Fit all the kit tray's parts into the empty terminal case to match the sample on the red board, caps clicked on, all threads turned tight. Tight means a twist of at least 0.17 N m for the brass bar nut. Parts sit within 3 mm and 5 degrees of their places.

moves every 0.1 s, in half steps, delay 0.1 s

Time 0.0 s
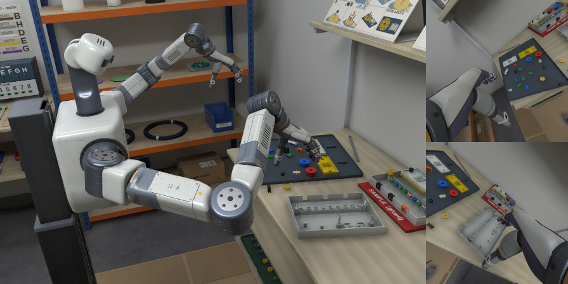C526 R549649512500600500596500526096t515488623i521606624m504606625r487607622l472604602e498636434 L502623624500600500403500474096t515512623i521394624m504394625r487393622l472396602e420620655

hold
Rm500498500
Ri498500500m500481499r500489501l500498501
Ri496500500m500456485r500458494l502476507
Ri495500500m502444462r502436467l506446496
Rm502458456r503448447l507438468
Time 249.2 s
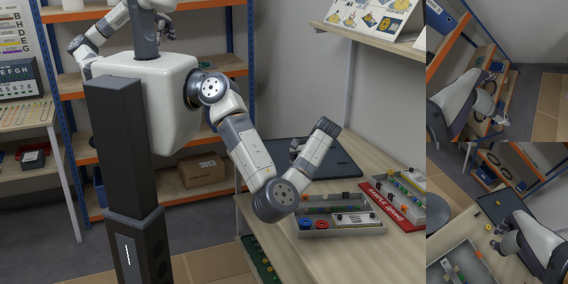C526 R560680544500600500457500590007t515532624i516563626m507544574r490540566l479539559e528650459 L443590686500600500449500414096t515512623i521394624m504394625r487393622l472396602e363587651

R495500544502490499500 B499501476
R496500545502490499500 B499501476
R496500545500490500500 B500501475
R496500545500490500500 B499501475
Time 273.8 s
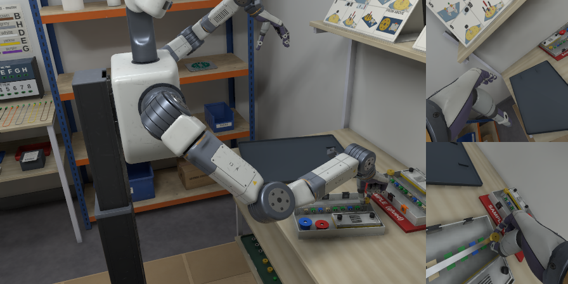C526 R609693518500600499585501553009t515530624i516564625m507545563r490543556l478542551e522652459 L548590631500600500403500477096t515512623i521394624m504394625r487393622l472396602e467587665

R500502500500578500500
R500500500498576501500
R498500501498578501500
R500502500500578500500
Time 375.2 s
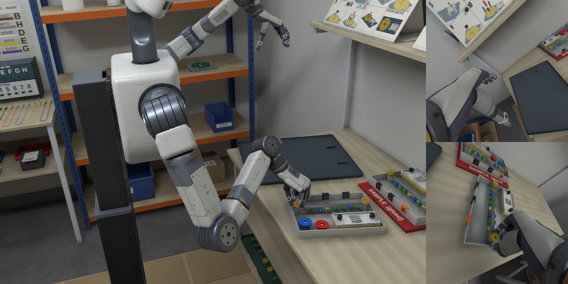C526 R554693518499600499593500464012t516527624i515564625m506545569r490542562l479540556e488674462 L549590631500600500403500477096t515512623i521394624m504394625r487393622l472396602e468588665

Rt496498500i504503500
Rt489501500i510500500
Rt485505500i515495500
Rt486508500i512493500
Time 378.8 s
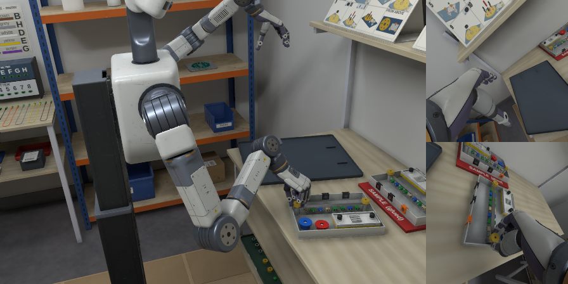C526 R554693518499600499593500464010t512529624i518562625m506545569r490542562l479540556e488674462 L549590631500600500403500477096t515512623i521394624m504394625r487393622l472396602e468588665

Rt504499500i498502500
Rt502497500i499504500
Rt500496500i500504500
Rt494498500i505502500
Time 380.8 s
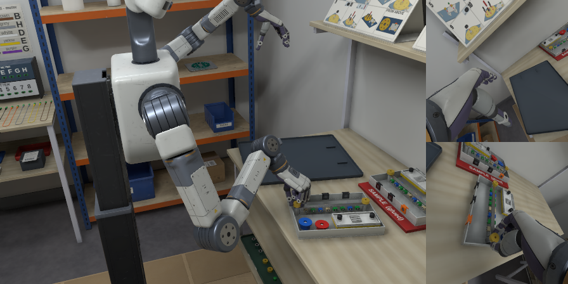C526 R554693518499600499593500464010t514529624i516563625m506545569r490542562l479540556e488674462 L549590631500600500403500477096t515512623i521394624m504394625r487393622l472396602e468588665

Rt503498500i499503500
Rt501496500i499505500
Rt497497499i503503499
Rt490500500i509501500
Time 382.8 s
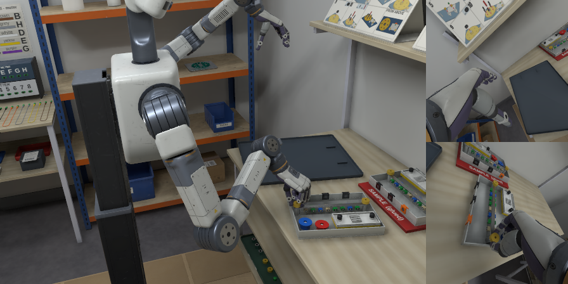C526 R554693518499600499593500464010t514529624i516563625m506545569r490542562l479540556e488674462 L549590631500600500403500477096t515512623i521394624m504394625r487393622l472396602e468588665

Rt502496500i499505500
Rt500496500i501504500
Rt493498500i506502500
Rt487503500i512497500
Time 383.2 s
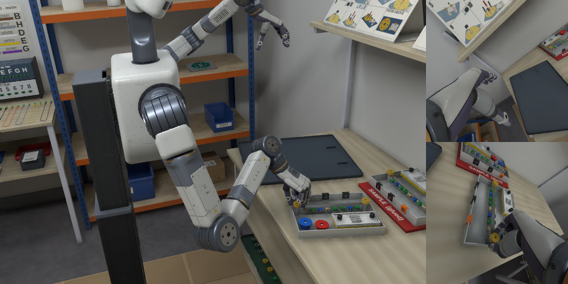C526 R554693518499600499593500464016t516525624i516567625m506545569r490542562l479540556e488674462 L549590631500600500403500477096t515512623i521394624m504394625r487393622l472396602e468588665

Rt485507500i514494500
Rt490508499i510492499
Rt498509499i503492499
Rt505510499i496490498
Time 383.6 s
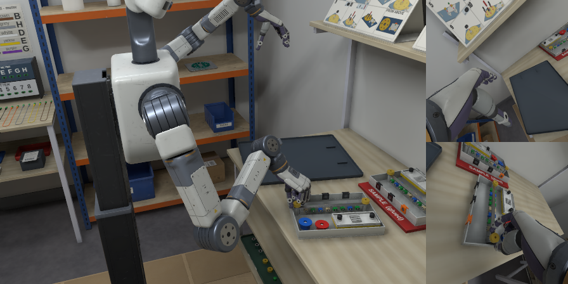C526 R554693518499600499593501464004t500533624i531559625m506545569r490542562l479540556e488674462 L549590631500600500403500477096t515512623i521394624m504394625r487393622l472396602e468588665

Rt508510499i494490498
Rt509507500i495493498
Rt509506499i495494497
Rt509506499i494494497
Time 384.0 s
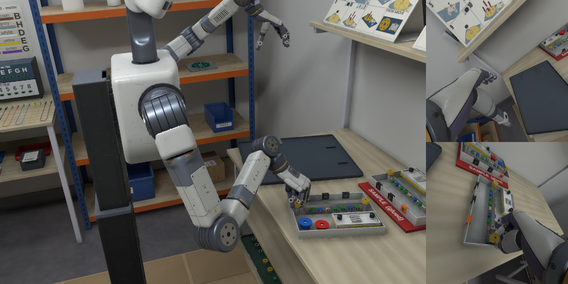C526 R554693518499600499593500464002t503534624i528557625m506545569r490542562l479540556e488674462 L548590631500600500403500477096t515512623i521394624m504394625r487393622l472396602e468588665

Rt510506498i494494497
Rt511506498i494494497
Rt512507498i494493497
Rt512508497i494492497
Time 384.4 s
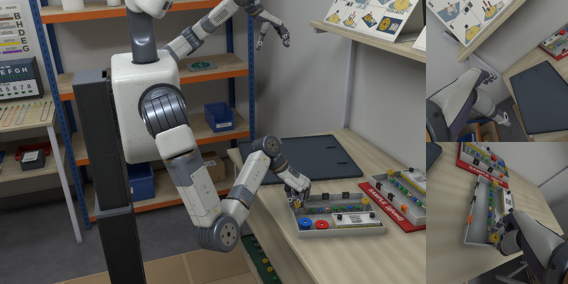C526 R554693518499600499593500464007t506531624i523561625m506545569r490542562l479540556e488675462 L549590631500600500403500477096t515512623i521394624m504394625r487393622l472396602e468588665

Rt511510497i495491497
Rt509511497i497491497
Rt504500500i497501500
Rt503497500i499504500
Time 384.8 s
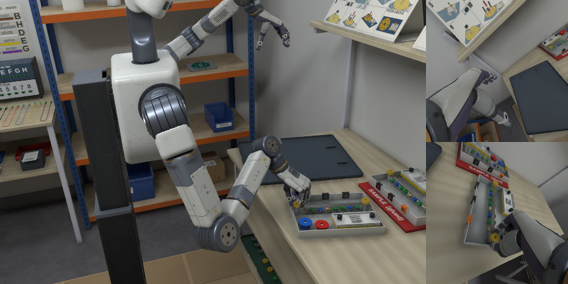C526 R554693518499600499593500464011t515528624i515563625m506545569r490542562l479540556e488674462 L549590631500600500403500477096t515512623i521394624m504394625r487393622l472396602e468588665

Rt501496500i499504500
Rt496498500i504503500
Rt489501500i510500500
Rt485505500i514495500
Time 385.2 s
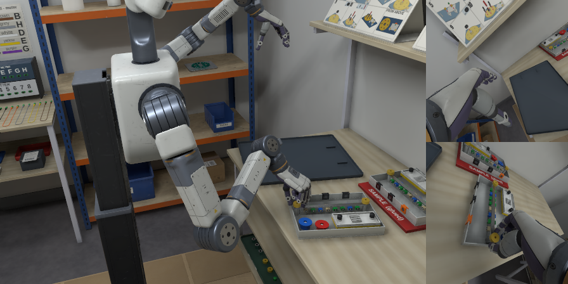C526 R554693518499600499593500464015t512525624i519567626m506545569r490542562l479540556e488674462 L549590631500600500403500477096t515512623i521394624m504394625r487393622l472396602e468588665

Rt487508500i513493500
Rt494508499i506492499
Rt502510499i498491498
Rt508510498i494489497
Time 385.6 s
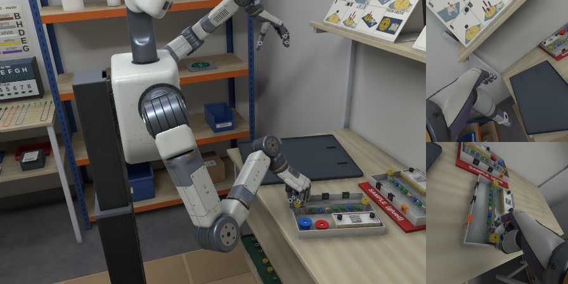C526 R554693518499600499593500464004t500533624i531559625m506545569r490542562l479540556e488674462 L549590631500600500403500477096t515512623i521394624m504394625r487393622l472396602e468588665

Rt509507500i494492498
Ri495493498
Rt509506499
Rt510506498i495494497
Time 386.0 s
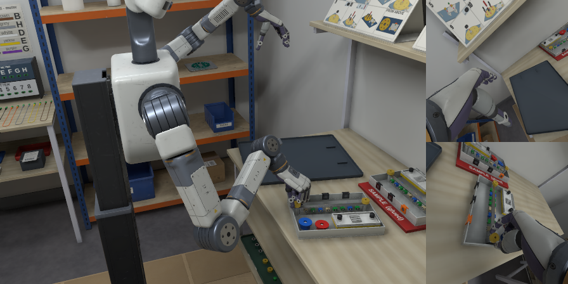C526 R554693518499600499593500464002t503534624i527558625m506545569r490542562l479540556e488674462 L548590631500600500403500477096t515512623i521394624m504394625r487393622l472396602e468588665

Rt511506498i494494497
Rt512506498i493494497
Rt512508498i493493497
Rt511509497i494492497
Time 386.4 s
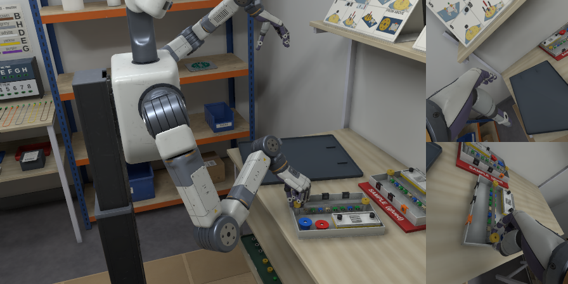C526 R554693518499600499593500464008t508530624i522561625m506545569r490542562l479540556e488675462 L549590631500600500403500477096t515512623i521394624m504394625r487393622l472396602e468588665

Rt510510497
Rt505501500i497500500
Rt504498500i499503500
Rt502496500i499505500
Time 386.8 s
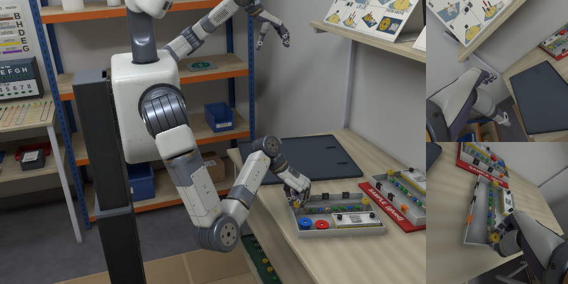C526 R554693518499600499593500464011t515528624i516563626m506545569r490542562l479540556e488674462 L549590631500600500403500477096t515512623i521394624m504394625r487393622l472396602e468588665

Rt499497499i502503499
Rt492499500i507501500
Rt486504500i513497500
Rt485507500i514493500
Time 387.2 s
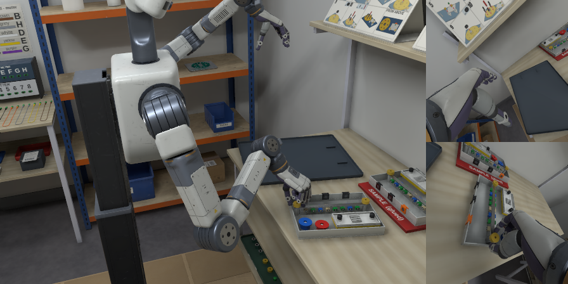C526 R554693518499600499593500464015t509526624i522566625m506545569r490542562l479540556e488674462 L549590631500600500403500477096t515512623i521394624m504394625r487393622l472396602e468588665

Rt491509499i509492499
Rt499509499i501491499
Rt506510499i495490498
Rt508510499i493490498
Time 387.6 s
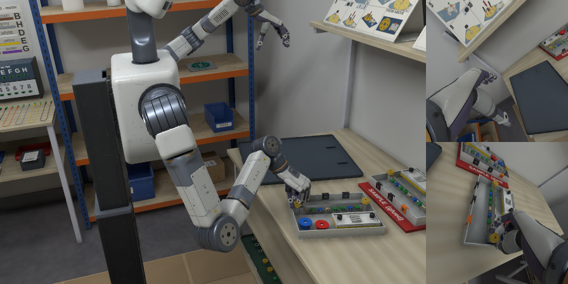C526 R554693518499600499593501464002t501534624i530557625m506545569r490542562l479540556e488674462 L549590631500600500403500477096t515512623i521394624m504394625r487393622l472396602e468588665

Rt509506500i495493498
Ri495494497
Rt510506499i495494497
Rt511506498i494494497
Rt512506498i494494497
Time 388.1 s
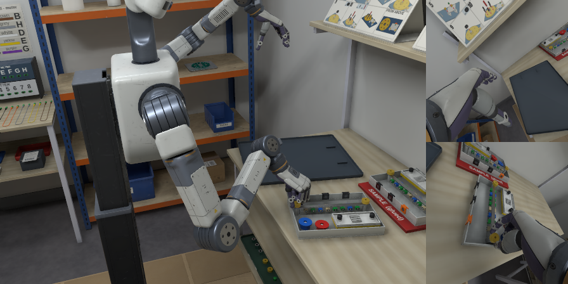C526 R554693518499600499593500464004t504533624i526559625m506545569r490542562l479540556e488674462 L549590631500600500403500477096t515512623i521394624m504394625r487393622l472396602e468588665

Rt512507498i493493497
Rt512509497i494492497
Ri495491497
Rt509511497
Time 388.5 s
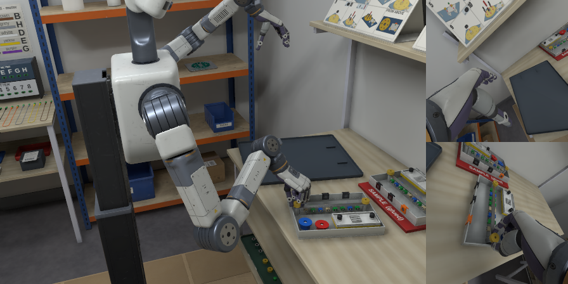C526 R554693518499600499593500464009t510529624i519562625m506545569r490542562l479540556e488674462 L549590631500600500403500477096t515512623i521394624m504394625r487393622l472396602e468588665

Rt504499500i498502500
Rt503497500i499505500
Rt500496500i500505500
Rt495498500i505502500
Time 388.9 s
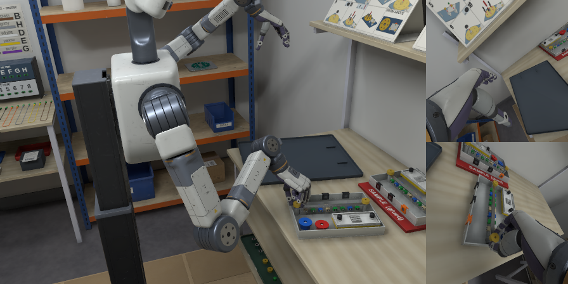C526 R554693518499600499593500464013t516527624i515565625m506545569r490542562l479540556e488674462 L549590631500600500403500477096t515512623i521394624m504394625r487393622l472396602e468588665

Rt488502500i511498500
Rt484506500i514494500
Rt488508499i511492499
Rt496509499i504492499
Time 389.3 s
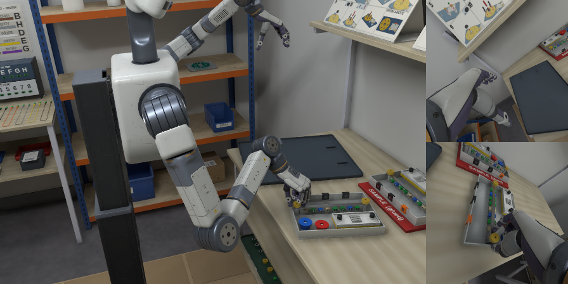C526 R554693518499600499593501464011t503528625i528563626m506545569r490542562l479540556e488674462 L549590631500600500403500477096t515512623i521394624m504394625r487393622l472396602e468588665

Rt504510499i497491498
Rt508510499i494490498
Rt509507500i495493498
Rt509506499
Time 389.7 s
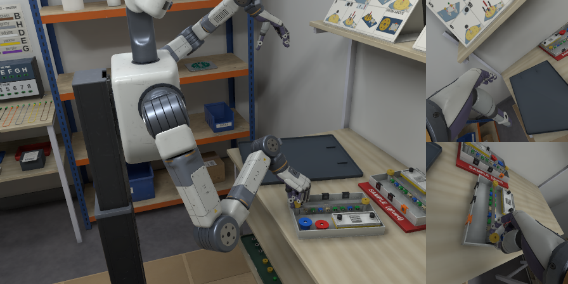C526 R554693518499600499593500464002t502535624i529557625m506545569r490542562l479540556e488674462 L548590631500600500403500477096t515512623i521394624m504394625r487393622l472396602e468588665

Rt509506499i495494497
Rt510506498i494494497
Rt511506498i493494497
Rt512507498i494493497
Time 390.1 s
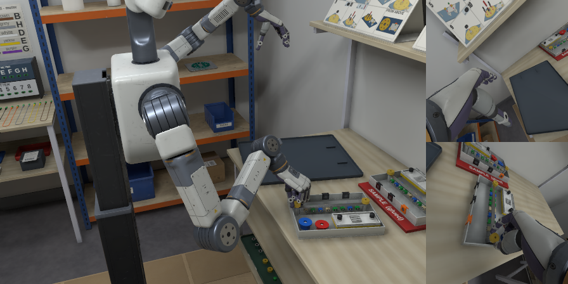C526 R554693518499600499593500464004t504533624i526559625m506545569r490542562l479540556e488675462 L549590631500600500403500477096t515512623i521394624m504394625r487393622l472396602e468588665

Rt512508497i494492497
Rt511510497i495491497
Ri497491497
Rt505500500i498501500
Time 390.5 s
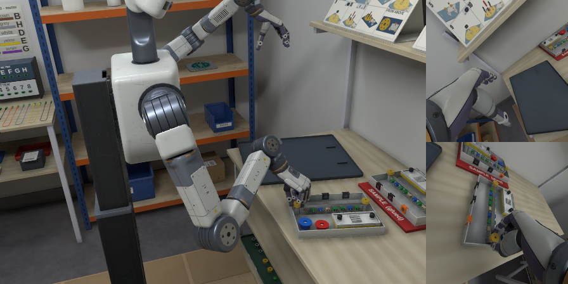C526 R554693518499600499593500464010t513529624i516562625m506545569r490542562l479540556e488674462 L549590631500600500403500477096t515512623i521394624m504394625r487393622l472396602e468588665

Rt503498500i499504500
Rt502496500i499504500
Rt497497500i502503500
Rt491500500i509500500
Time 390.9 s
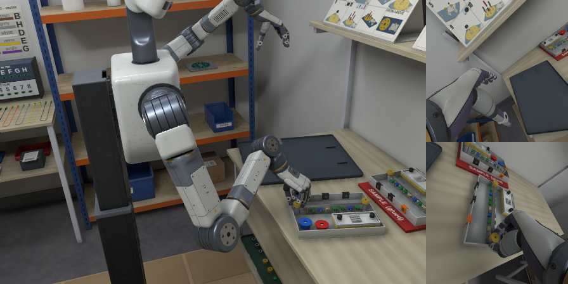C526 R554693518499600499593500464014t517527624i515565625m506545569r490542562l479540556e488674462 L548590631500600500403500477096t515512623i521394624m504394625r487393622l472396602e468588665

Rt485505500i514496500
Rt486508499i514493499
Rt492508499i507492499
Rt501509499i499491498
